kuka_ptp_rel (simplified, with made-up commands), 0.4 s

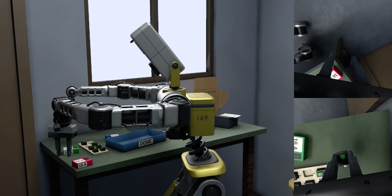R joints 89 46 -85 57 -91 81 -24, 596 -377 93, 19 6 -98, 56 -83 5, 23. L joints 92 21 -89 76 -88 92 -51, 518 88 102, 0 0 -100, 96 -26 0, 36. Torso joints 333. Base. Camera 213 1512 557, -3 -99 -16, -100 4 -3

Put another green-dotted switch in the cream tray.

R: PTP_REL {A1 -0.12, A2 2.81, A3 -0.18, A4 6.28, A5 6.89, A6 5.45, A7 -23.21}
R: GRIP(15.0)
L: PTP_REL {A1 -0.14, A2 0.00, A3 -0.08, A4 0.00, A5 -0.09, A6 -0.15, A7 -0.01}
SET_torso({t1 1.5})
